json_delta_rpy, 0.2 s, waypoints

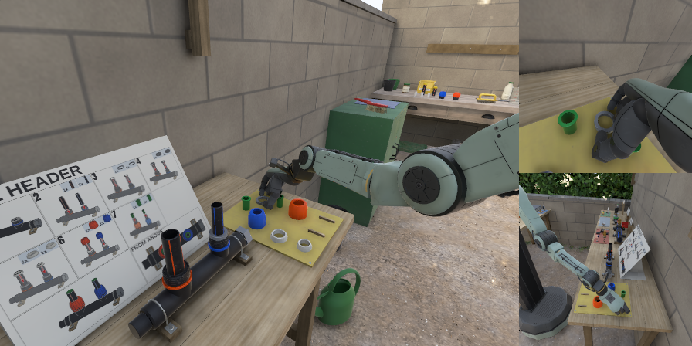R 817 -207 2, 27 35 -90, 80 -60 0, 31, tips 21 22 131, 21 91 132, 8 53 89, -13 48 80. Base. Camera 287 359 475, 63 -65 -43, -71 -70 2

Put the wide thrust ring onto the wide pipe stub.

{"arm": {"position": {"x": 0.3, "y": 1.3, "z": -5.3}, "rotation": {"roll": -0.1, "pitch": 0.0, "yaw": 0.0}, "thumb": {"thumb_x": -0.1, "thumb_y": -0.1, "thumb_z": 0.0}, "index": {"index_x": -0.1, "index_y": 0.0, "index_z": -0.3}, "middle": {"middle_x": 0.0, "middle_y": 0.0, "middle_z": 0.1}, "ring": {"ring_x": 0.0, "ring_y": 0.0, "ring_z": 0.1}}}
